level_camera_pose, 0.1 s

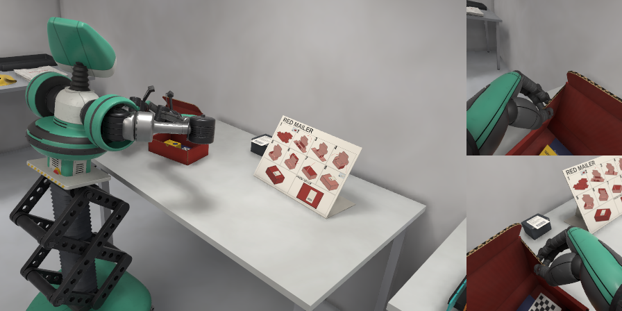R -123 685 1795, 22 61 76, 98 -11 -19, 0, tips 18 38 124, 24 54 125, 7 49 124, -10 43 56, -22 42 51. L -310 683 1924, 67 61 43, 47 10 -88, 0, tips 17 -40 124, 23 -57 127, 5 -52 123, -10 -43 56, -22 -42 51. Base. Camera 858, 3 42 91, 100 -6 0
R469671699522561576598489481000t500500500i500500500m500500500r500500500l500500500 L422671731567561543547510412000t500500500i500500500m500500500r500500500l500500500 B500500500

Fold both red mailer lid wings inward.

R465678695526550583597483480000t499520492i498492497m499489493l501499501 L420678725572550549547516413000t497482493i498516494m500507496
